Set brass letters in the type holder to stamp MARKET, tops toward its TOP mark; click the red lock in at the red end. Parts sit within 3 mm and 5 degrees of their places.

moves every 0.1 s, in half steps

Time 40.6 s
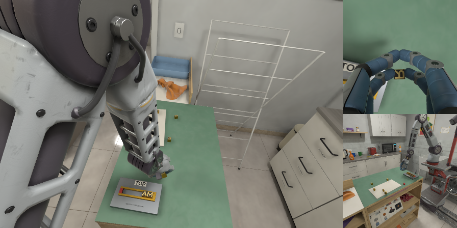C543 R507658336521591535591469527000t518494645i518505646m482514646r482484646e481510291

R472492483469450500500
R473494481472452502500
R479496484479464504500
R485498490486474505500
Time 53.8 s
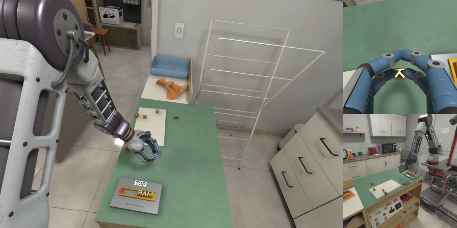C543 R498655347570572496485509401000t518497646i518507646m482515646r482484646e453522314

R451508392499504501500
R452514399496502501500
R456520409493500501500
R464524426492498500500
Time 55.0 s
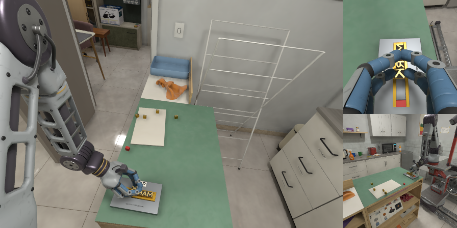C543 R484662316570571491487500401000t518497646i518507646m482515646r482484646e440523314

hold
hold
hold
R499500501
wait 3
R503500500499500501500
R506502500493500501500
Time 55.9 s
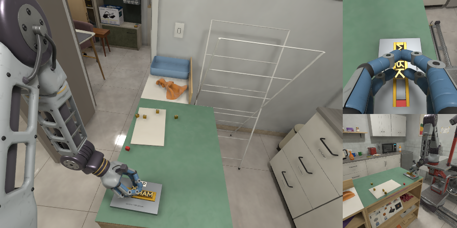C543 R484662316570571490487498401000t518497646i518507646m482515646r482484646e441523314

R508504500492500500500
R506506500
R501506499497500500500
R499510501493500501500
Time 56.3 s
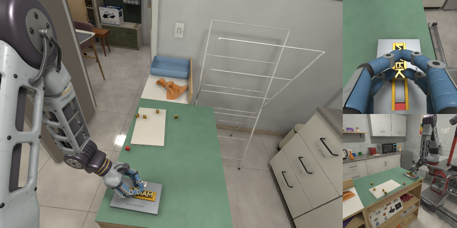C543 R485663316570570487488494401000t518497646i518507646m482515646r482484646e442525316

R500512503490500501500
R501510504489500503500
R500510503491500503500
R500510503496500501500
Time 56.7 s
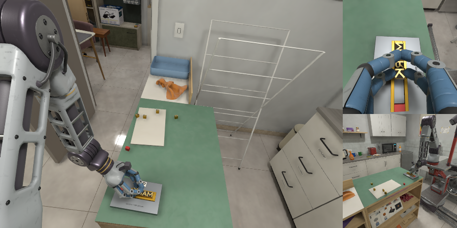C543 R485666317569570482488487402000t518497646i518507646m482515646r482484646e442527318

R499510501
R500506500
R501504501
R501502501
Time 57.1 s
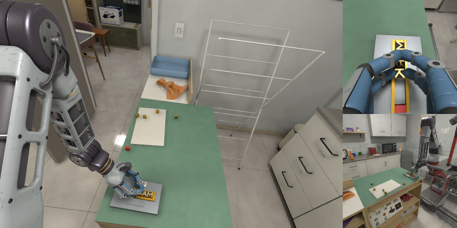C543 R485667317569570482488487402000t518497646i518507646m482515646r482484646e442529319

R501502501503500500500
R501504499510500499500
R501506496514500497500
R500506494517500497500
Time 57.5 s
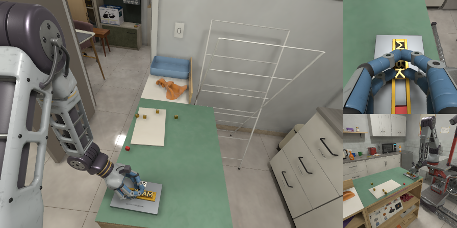C543 R485668316570571487487494401000t518497646i518507646m482515646r482485646e442529320

R500506494514500497500
hold
R499502499503500500500
hold
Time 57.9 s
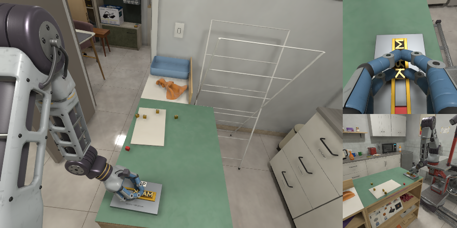C543 R485669316570571491487500401000t518497646i518507646m482515646r482485646e441530320

hold
hold
R500498500t500510495i500485492m500483493r500516494
Rt500499498i500496497m500492497r500507497
R501498499t500486501i500510500m500503500r500497500
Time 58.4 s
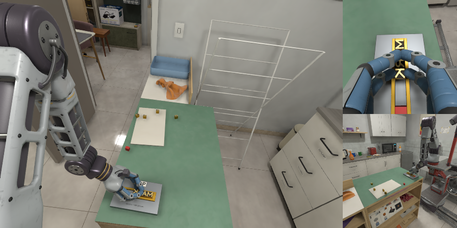C543 R485669316570571491487500401000t518496646i518507646m482515646r482484646e441530320

Rt500484501i500514501m500507501r500494501
Rt500485501m500507500r500494500
Rr500495501
Rt500497500m500502500r500498500
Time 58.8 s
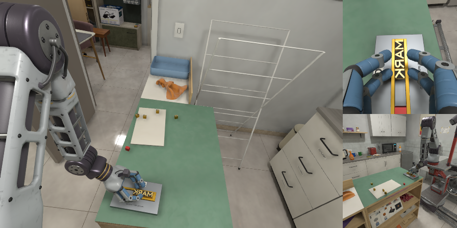C543 R485669315570571491487500401025t518479646i518520646m482522646r482478646e441530320

Ri500502500
R499498501t500498500i500503500m500502500r500499500
R500490500
R501480501
R506470509508508500500r500499500
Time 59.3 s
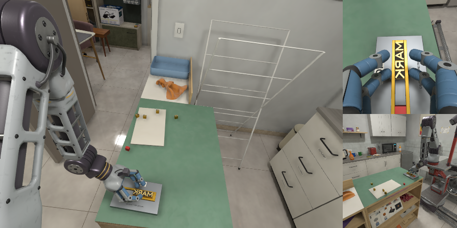C543 R485666316570571491488500401031t518476647i518523647m482524646r482477647e442527318

R507464518516518502500
R511468528523530500500
R514476534527542502500
R516482537531550503500
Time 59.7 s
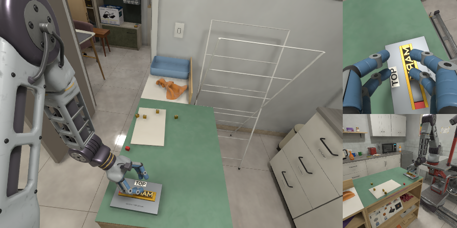C543 R487660321567573487466515407031t518476646i518524647m482524646r482476647e446521313

R516484540534552503500
R515490544531554503500
R515492544530554505500
R515492544531554506500
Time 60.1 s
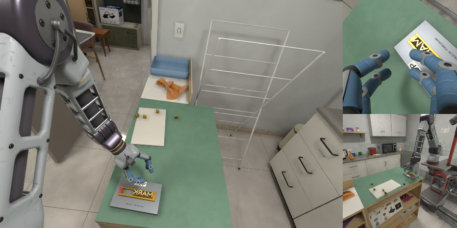C543 R490658330559579480433533434032t518476646i518524647m482524646r482476647e453519311

R515494544531554506500
R513496545528556506500
R513496545527556507500
R513496548528556509500
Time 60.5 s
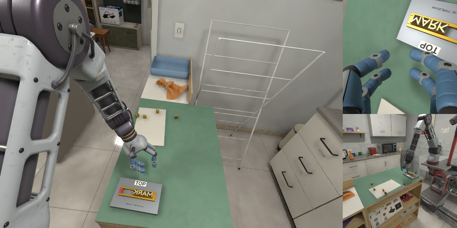C543 R493657340545586476412540475032t518476646i518524647m482524646r482476647e459519310

R515498550528556509500
R513498551525556509500
R513498551525556512500
R515498553525556512500
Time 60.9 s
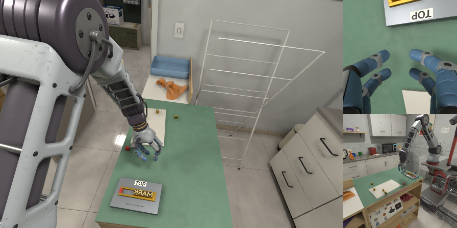C543 R495657351529593478408534522032t518476646i518524647m482524646r482476647e466521311

R516498554524556513500
R515500555522556514500
R516500557522556514500
R517500558522556514500
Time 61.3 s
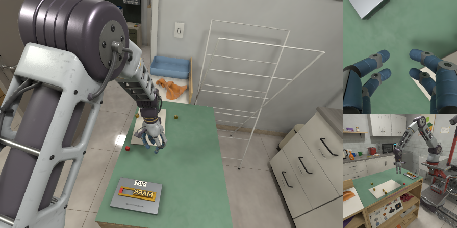C543 R498656364511598485425518563032t518476646i518524647m482524646r482476647e473524312

R517498558521556516500
R519500560521556519500
R520500561519558520500
R520500561519558520500
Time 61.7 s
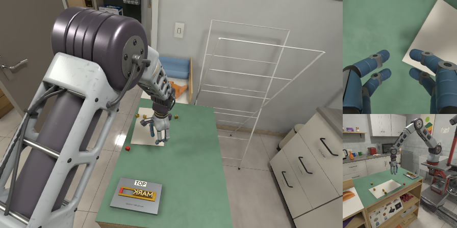C543 R502656377495600499458499591032t518476646i518524647m482524646r482476647e480528314

R520500564518556522500
R523500564518554522500
R524502565518554524500
R524500565517556526500
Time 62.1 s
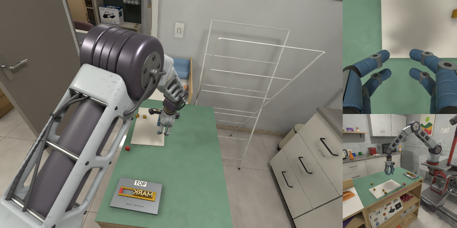C543 R506656392482597516500483599032t518476646i518524647m482524646r482476647e487534316

R526502567517556529500
R527504565517554529500
R529506567515552530500
R529506570515552530500
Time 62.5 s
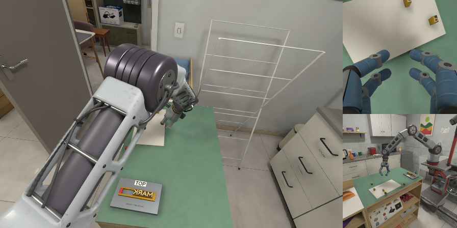C543 R512657407473589536544478587032t518476646i518524647m482524646r482476647e494543318

R531508570515552533500
R531510570516552534500
R533514571515550536500
R533518571515546536500
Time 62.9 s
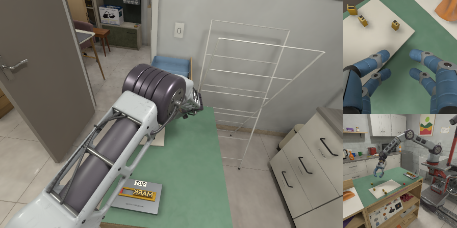C543 R519658423470577556578486561032t518476646i518524647m482524646r482476647e499554322

R531524570515542533500
R526528561514534526500
R520530553512526519500
R514524537508514511500
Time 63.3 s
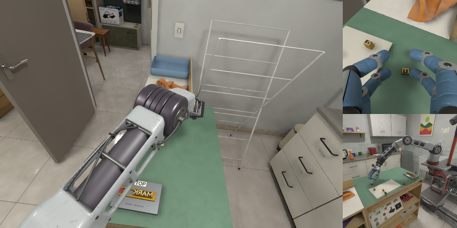C543 R525664437472565570593499538032t518476646i518524647m482524646r482476647e503569326

R507518521506506506500
R503510509
hold
hold
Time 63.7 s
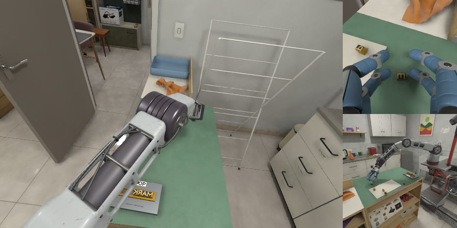C543 R526666440472563573594500535032t518476646i518524647m482524646r482476647e503573327

hold
R500508500
R500516503500502500500
R500526503500504500500
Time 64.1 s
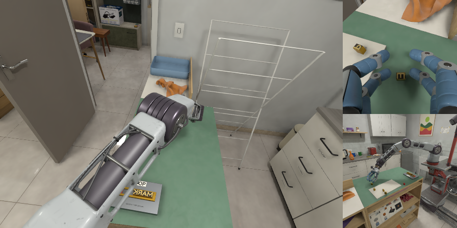C543 R526668440473563573594500534032t518476646i518524647m482524646r482476647e503575327

R499528501
R501526501501502499500
R501518501t500501500i500498500m500499500r500502500
R500512500t500505500i500495500m500495500r500505500
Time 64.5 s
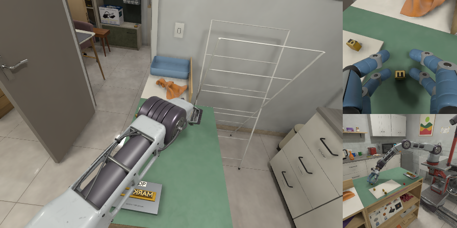C543 R526673440474563574594500533030t518477646i518523647m482524646r482477647e503578328

R500508500
R500504500t500505500i500495500m500495500r500505500
Rt500505500i500495500m500495500r500505500
Rt500505500i500495500m500495500r500505500
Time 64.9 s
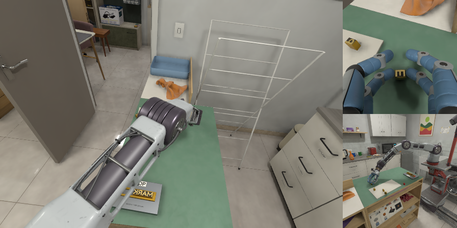C543 R526674440474563574594500533017t518484646i518517647m482518647r482483647e504579328

Rt500505500i500495500m500495500r500505500
Rt500505500i500495500m500499500r500501500
Rt500505500i500495500m500500499
Rt500505500i500495500m500500499r500500499
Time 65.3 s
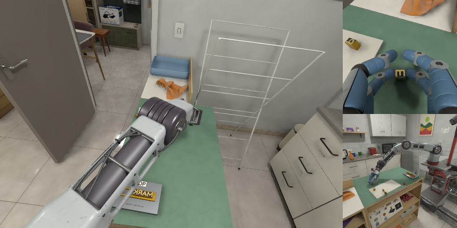C543 R526674440474563574594500533005t518490646i518511647m482518647r482483647e504579328

Rt500505500i500495500
Rt500505500i500495500
Rt500502500i500497500r500501500
Rt500502498i500495497m500494498r500507498
Rt500507496i500488494m500487496r500514495
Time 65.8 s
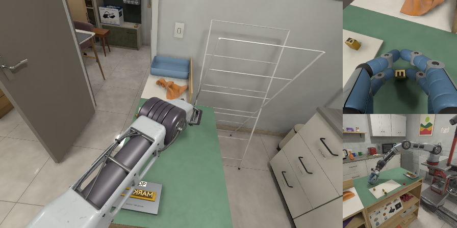C543 R526674440474563574594500533000t518494647i518507647m482517646r482483647e504579328

Rt500512493i500482490m500481492r500520491
Rm500481492
Ri500483491r500519492
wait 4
R500492500
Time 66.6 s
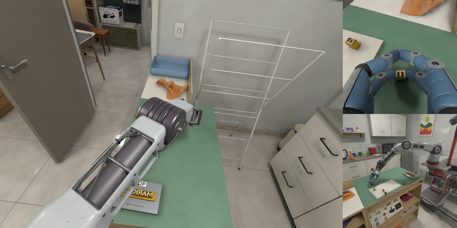C543 R526674440474563574594500533000t518495645i518506645m482516646r482485646e504579328

R499480499499500499500
R493462487497494494500
R486448474496488490500
R478446457492476480500
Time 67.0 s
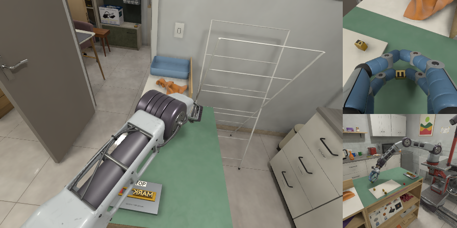C543 R525667437474565572593496537000t518495645i518506645m482516646r482485646e502570326

R471452444488462470500
R466462436488454464500
R466470433486450463500
R467478432485448464500
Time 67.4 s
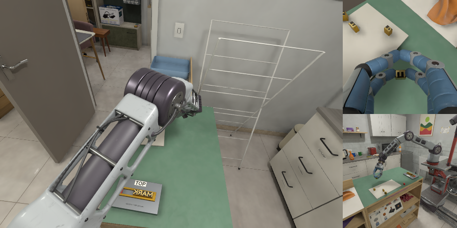C543 R518658424471577557573480565000t518495645i518506645m482516646r482485646e498553322

R467482432486448466500
R467486432485448467500
R469488433485446467500
R471492433484444469500
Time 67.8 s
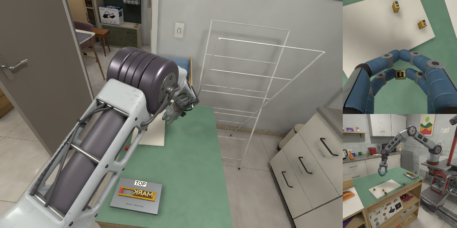C543 R511655409473589538537473589000t518495645i518506645m482516646r482485646e493542318

R471494433482444470500
R471494433483444471500
R473496435485444473500
R476496435483444474500
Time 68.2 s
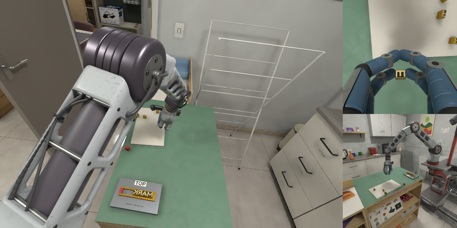C543 R505654393481597518492480598000t518495645i518506645m482516646r482485646e486533316

R474498436479444476500
R477498436479442476500
R476498437479442478500
R478498437479444478500
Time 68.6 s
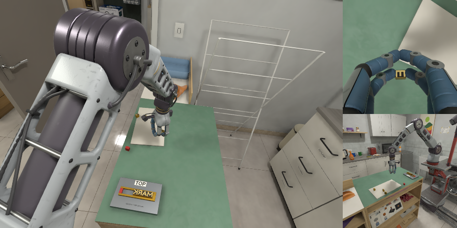C543 R500653379495600499450498587000t518495645i518506645m482516646r482485646e479527313

R480500439478444480500
R478500440478442483500
R480500442476442484500
R480500442476444484500
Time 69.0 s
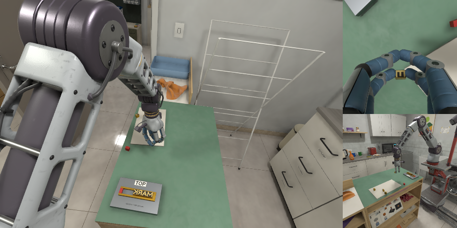C543 R496653365512598484419519556000t518495645i518506645m482516646r482485646e471523312

R481500443476444484500
R482500445475444485500
R482502447473444487500
R482502447473444487500
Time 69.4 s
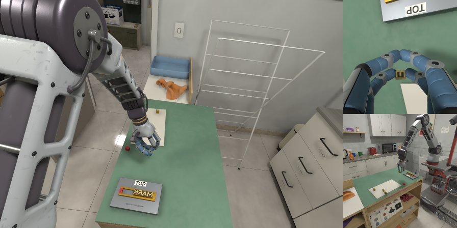C543 R493653353530592476407534513000t518495645i518506645m482516646r482485646e463520311

R482502447472444488500
R482502447470446490500
R482504450470446490500
R481504452470446490500
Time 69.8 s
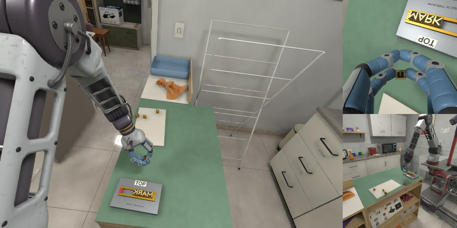C543 R489654341548584474414539467000t518495645i518506645m482516646r482485646e456519311

R482506453470446490500
R482506453469446491500
R482508453466446491500
R480510453466448491500
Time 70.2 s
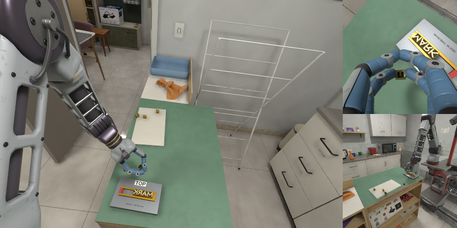C543 R486655331564574479439532427000t518495645i518506645m482516646r482485646e447519311

R479514456468450492500
R479516456466452494500
R481518457466454494500
R484518463472462494500
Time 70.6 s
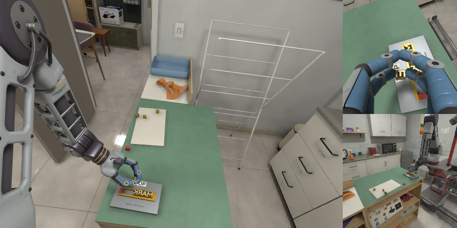C543 R482658322574566487472512405000t518495645i518506645m482516646r482485646e438523314

R486520471479472495500
R490518479484484498500
R493514484489492500500
R496508493494496500500
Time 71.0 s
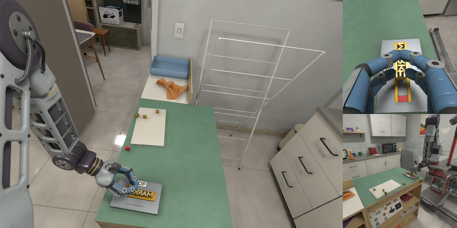C543 R480661317577563490487500401000t518495645i518506645m482516646r482485646e433527317

hold
R500500500
hold
hold
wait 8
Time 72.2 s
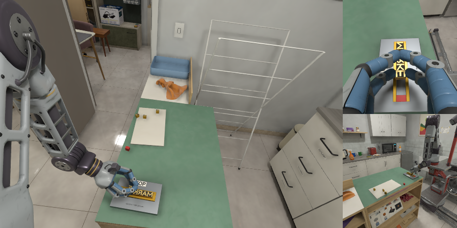C543 R480662317577563490487500401000t518495645i518506645m482516646r482485646e433528317

R504502501494500500500
R506504503490500501500
R503506503
R500506500497500500500
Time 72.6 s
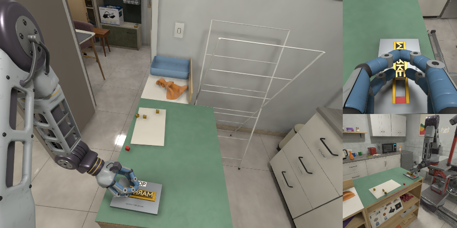C543 R480663317577563487487495401000t518495645i518506645m482516646r482485646e434529318

R499508501494500500500
R500510503490500501500
R501512504489500503500
R501510504490500501500
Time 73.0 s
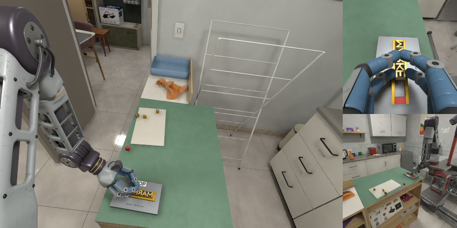C543 R481665317576562482487488402000t518495645i518506645m482516646r482485646e434531320

R500510503494500500500
R500510500
R500508500
hold
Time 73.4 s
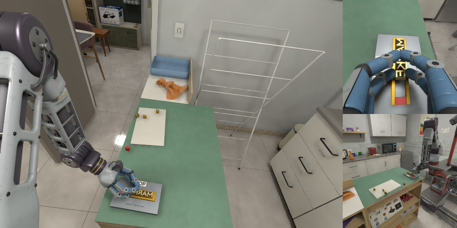C543 R481667318576562481487486402000t518495645i518506645m482516646r482485646e434533322

R501502501
R501502501503500500500
R501504499510500499500
R500506494516500499500
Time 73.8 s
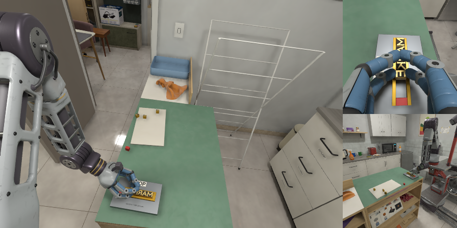C543 R481667317577562484487491401000t518495645i518506645m482516646r482486646e434534322

R500506494516500499500
R500506494514500497500
hold
R500502500503500500500
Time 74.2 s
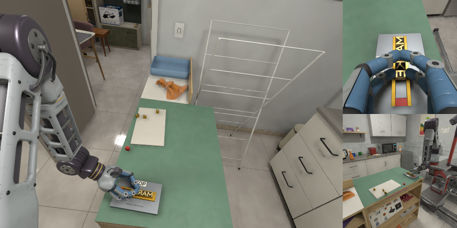C543 R481668317577562489487499401000t518495645i518506645m482516646r482486646e433534322

R500500500
hold
Rt500510495i500484491r500518492
R500498500t500503497i500492495m500488495r500511495
Rt500491500i500507499m500498499r500500499
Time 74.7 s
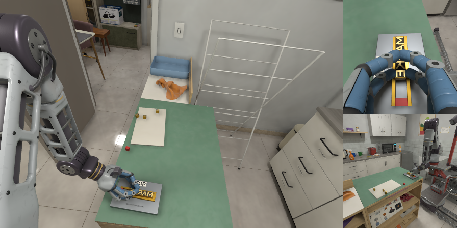C543 R481668316577563489487499401000t518494645i518505645m482516646r482485646e433534322

Rt500485501i500516501m500505500r500493500
Rt500486502i500516502m500506501r500493501
Rm500506501r500493501
Rm500503501r500497501
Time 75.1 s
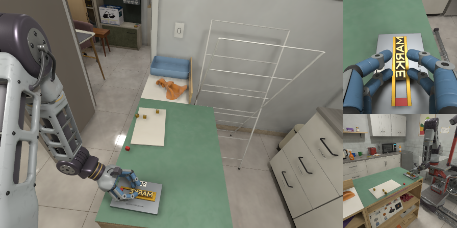C543 R481668316577563489487499401025t518479646i518520646m482521647r482479647e433534322

hold
hold
R500490500t500498500i500502500m500501500r500499500
R500480500
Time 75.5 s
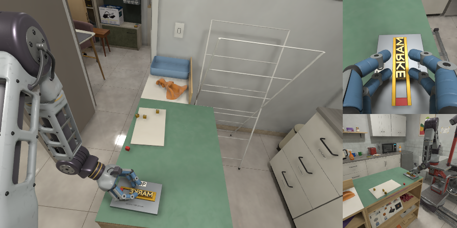C543 R481667317577563489487499401029t518478647i518522646m482523647r482477647e433533322

R500472508508508500500t500498500i500502500
R498472518516516502500
R497474531524528505500
R495482538530540505500
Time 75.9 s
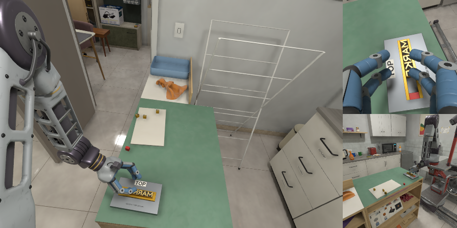C543 R480661321574566486471513405031t518476647i518524646m482523647r482476647e436527317

R494488542532548505500
R494490545534550506500
R494492545534552506500
R492494547532552508500
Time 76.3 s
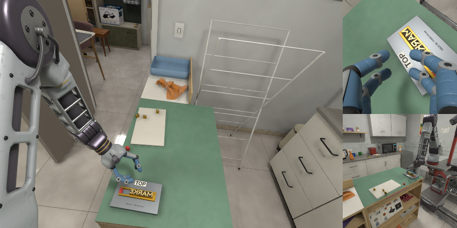C543 R478660331564573477438532429031t518476647i518524646m482523647r482476647e441524315

R491496548531554509500
R492496549531554509500
R492498549530554510500
R491498551528554512500
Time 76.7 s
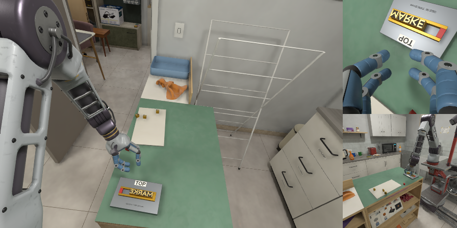C543 R476659341548583472414539468031t518476647i518524646m482523647r482476647e447523315

R491498551527556510500
R489498552525556512500
R491498554524556513500
R491500556522556514500
